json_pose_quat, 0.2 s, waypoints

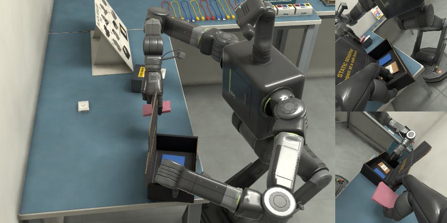R 356 -124 152, 0 0 -100, 37 93 0, 51, tips 13 14 124, 24 80 126, 6 81 125, -10 43 56, -22 42 51. L 418 196 56, 0 0 -100, 43 90 0, 13, tips 15 -32 124, 24 -59 126, 6 -60 126, -10 -40 66, -22 -40 59. Base. Camera 810 1044 1175, -30 -71 -64, -92 38 1
{"right": {"position": [0.356, -0.124, 0.152], "rotation": [0.001, -0.189, -0.982, 0.000], "gripper": 0.051, "thumb": [0.013, 0.014, 0.124], "index": [0.024, 0.080, 0.126], "middle": [0.006, 0.081, 0.125], "ring": [-0.010, 0.043, 0.056], "little": [-0.022, 0.042, 0.051]}, "left": {"position": [0.418, 0.196, 0.056], "rotation": [0.002, -0.219, -0.976, -0.001], "gripper": 0.013, "thumb": [0.015, -0.032, 0.124], "index": [0.024, -0.059, 0.126], "middle": [0.006, -0.060, 0.126], "ring": [-0.010, -0.040, 0.066], "little": [-0.022, -0.040, 0.059]}, "base": [0.000, 0.000, 0.000]}

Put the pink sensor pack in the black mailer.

{"right": {"rotation": [0.001, -0.189, -0.982, -0.001], "gripper": 0.037, "thumb": [0.014, 0.029, 0.122], "index": [0.024, 0.073, 0.124], "middle": [0.006, 0.075, 0.124], "little": [-0.021, 0.042, 0.051]}, "left": {"position": [0.418, 0.197, 0.056], "gripper": 0.005, "thumb": [0.015, -0.036, 0.124], "index": [0.024, -0.054, 0.126], "middle": [0.006, -0.058, 0.126], "ring": [-0.010, -0.041, 0.067], "little": [-0.021, -0.040, 0.059]}}
